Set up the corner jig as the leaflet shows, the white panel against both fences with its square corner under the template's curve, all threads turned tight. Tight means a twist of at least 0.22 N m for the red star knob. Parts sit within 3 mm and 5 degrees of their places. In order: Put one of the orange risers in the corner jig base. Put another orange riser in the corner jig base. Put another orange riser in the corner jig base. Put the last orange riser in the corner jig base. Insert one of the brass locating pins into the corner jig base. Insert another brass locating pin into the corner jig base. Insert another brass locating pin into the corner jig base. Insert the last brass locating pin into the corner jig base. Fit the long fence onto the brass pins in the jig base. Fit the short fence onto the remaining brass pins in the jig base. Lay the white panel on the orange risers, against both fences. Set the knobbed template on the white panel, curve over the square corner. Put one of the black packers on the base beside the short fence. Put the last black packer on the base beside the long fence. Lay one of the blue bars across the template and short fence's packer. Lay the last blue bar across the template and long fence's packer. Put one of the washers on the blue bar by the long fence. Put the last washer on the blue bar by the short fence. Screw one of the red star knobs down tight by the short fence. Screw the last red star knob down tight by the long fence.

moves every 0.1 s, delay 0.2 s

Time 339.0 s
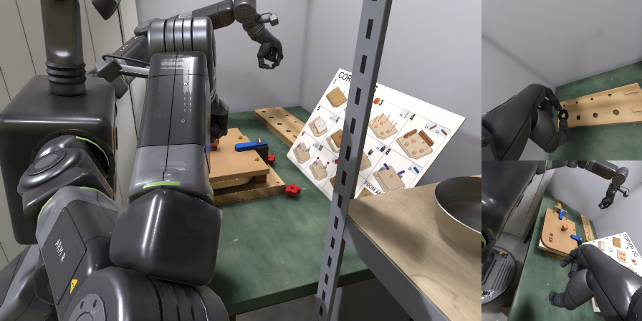C528 R478568377500600500506500600035t515512624i515581625m506543575r490540567l479539559e480558285 L524569539500600500425500434008t517469606i518437607m506455564r490458558l479459552e430543533

B470464502
B466457502
B464455503
B464456503
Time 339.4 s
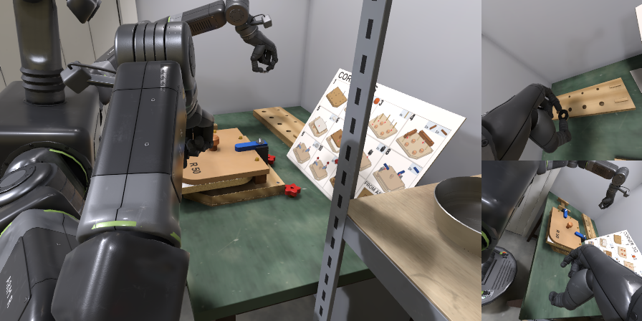C528 R472568361500600500505500600035t515512624i515581625m506543575r490540567l479539559e474558272 L517568523500600500425500434008t517469606i518437607m506455564r490458558l479459552e424542520

B468460502
B474467502
B482477501
B490489501
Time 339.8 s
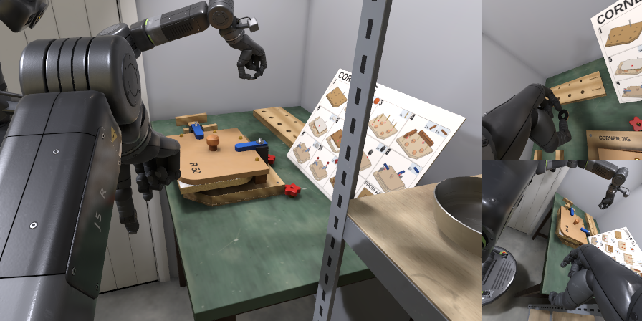C528 R463568339500600500504500600035t515512624i515581625m506543575r490540567l479539559e467558250 L507568501500600501426500433008t517469606i518437607m506455564r490458558l479459552e414543497

hold
hold
L501501502
hold
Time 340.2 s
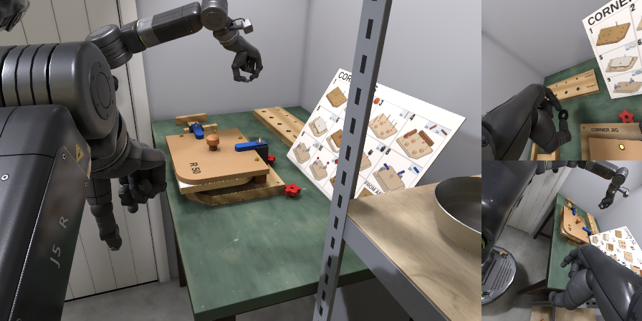C528 R461568335500600500504500600035t515512624i515581625m506543575r490540567l479539559e464557243 L504569497500600500426500433008t517469606i518437607m506455564r490458558l479459552e410543490

hold
hold
hold
hold
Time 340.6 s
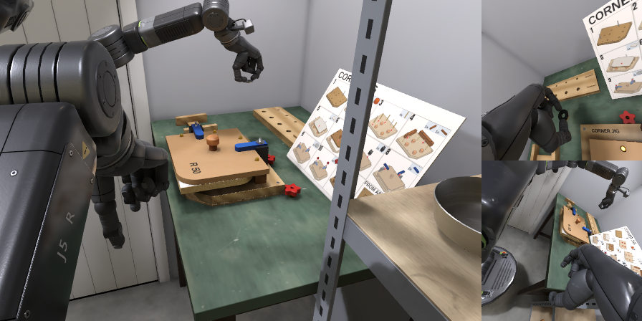C528 R461568334500600500504500600035t515512624i515581625m506543575r490540567l479539559e464558243 L504569497500600500426500433008t517469606i518437607m506455564r490458558l479459552e411543490

L488505498500502500500
L475510495500503500500
L464515493500504500500
L458518492499505500500
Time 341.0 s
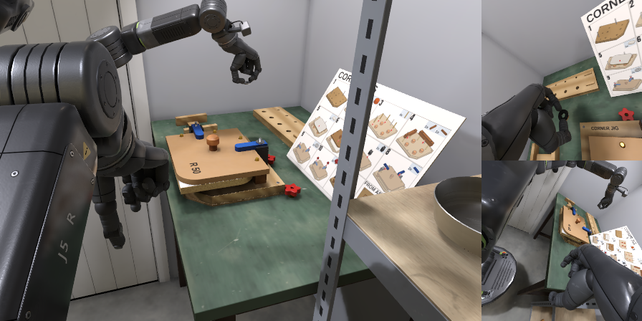C528 R461568335500600500504500600035t515512624i515581625m506543575r490540567l479539559e464558243 L501571497499600501425500434008t517469606i518437607m506455564r490458558l479459552e409543491

L455520491499506500500
L453522490499506500500
L453522490499506500500
L455522491499506500500
